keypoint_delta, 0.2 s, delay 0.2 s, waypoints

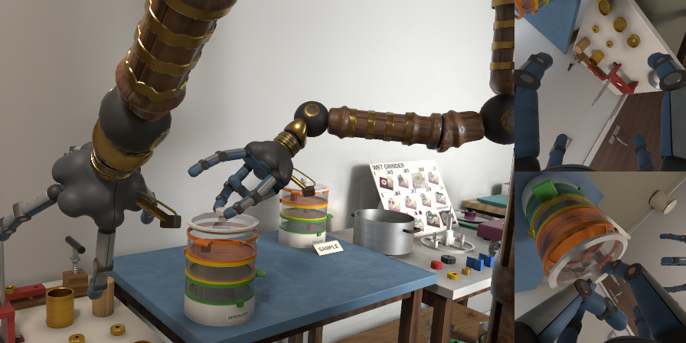R -53 248 1060, -64 67 -38, -58 -74 -34, 56, tips 0 34 121, 24 -1 184, 0 110 179, -23 -1 183. L -264 219 774, -44 64 63, 37 77 -52, 195, tips 0 110 179, 110 0 179, 0 -110 179, -110 0 179. Base. Camera 480, 1 16 99, 100 -5 0

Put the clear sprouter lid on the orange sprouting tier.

R502507500501502500497494498t500500500i487500494m500500500r512501495 L500500500499501500499501500 B499500500
